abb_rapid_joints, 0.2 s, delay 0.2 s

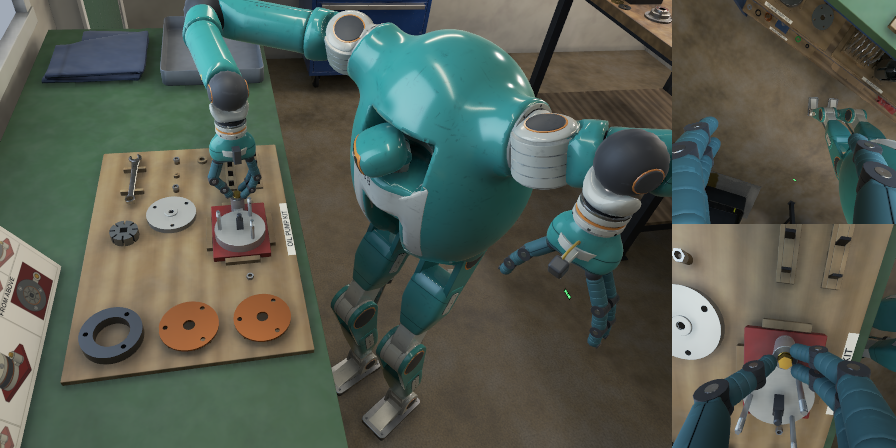R joints 74 78 -61 132 89 -86 -88, 344 -231 84, 0 0 -100, -94 35 0, 13, tips 0 -16 146, 12 14 147, -12 14 147. L joints 95 128 -61 134 -58 96 -59, 233 399 265, 1 0 -100, 0 -100 0, 126, tips 0 75 145, 12 -74 147, -12 -74 147. Torso joints 472. Base. Camera 787 511 822, -51 -50 -69, -75 66 7
T_ROB_R: MoveAbsJ [74.2,77.6,-61.5,132.0,89.3,-86.0,-88.0], vmax, fine, tool0;
T_ROB_R: g_MoveTo 13.1;
T_ROB_R: Set_thumb [0.0,-15.9,146.1];
T_ROB_R: Set_index [11.5,14.3,147.0];
T_ROB_R: Set_middle [-11.5,14.3,147.0];
T_ROB_L: MoveAbsJ [94.6,128.2,-61.1,133.5,-57.5,96.2,-58.5], vmax, fine, tool0;
T_ROB_L: g_MoveTo 126.1;
T_ROB_L: Set_thumb [0.0,75.1,145.4];
T_ROB_L: Set_index [11.5,-74.0,146.5];
T_ROB_L: Set_middle [-11.5,-74.0,146.5];
Set_torso [471.9];
Set_base [0.0,0.0,0.0];

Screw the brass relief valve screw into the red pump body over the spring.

T_ROB_R: MoveAbsJ [74.3,77.6,-61.4,132.1,89.2,-86.0,-87.9], vmax, fine, tool0;
T_ROB_R: g_MoveTo 0.0;
T_ROB_R: Set_thumb [0.0,-8.9,146.1];
T_ROB_R: Set_index [11.5,8.2,147.0];
T_ROB_R: Set_middle [-11.5,8.3,147.0];
T_ROB_L: MoveAbsJ [94.6,128.3,-61.0,133.6,-57.5,96.2,-58.5], vmax, fine, tool0;
Set_base [0.0,-0.2,0.0];
